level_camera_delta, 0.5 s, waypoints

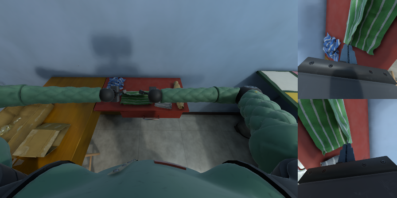R 17 600 523, -10 71 70, 0 -70 71, 2. L -226 600 525, 11 72 69, -1 70 -72, 2. Base. Head 0 52. Camera 1436, 0 79 62, 100 0 0

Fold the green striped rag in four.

R500536467515500500498 L499535465515500500499 B500500500 E501500
